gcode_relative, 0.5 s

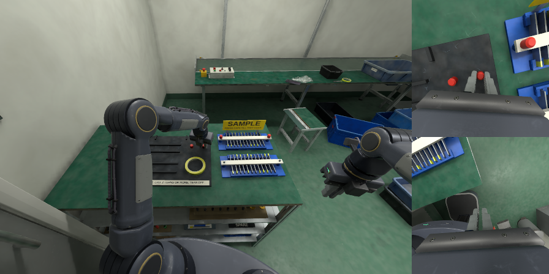R 352 -301 182, 0 0 -100, 0 -100 0, 8. L 590 166 25, 26 -2 -97, -7 -100 0, 17. Base. Camera 52 19 635, 69 17 -70, 24 -97 0

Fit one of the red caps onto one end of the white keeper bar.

T1 G91 G1 X0.0 Y0.0 Z0.0 A0.0 B0.0 C0.0 S8.8
T2 G91 G1 X-0.8 Y-1.3 Z22.0 A0.0 B0.0 C0.0 S0.0
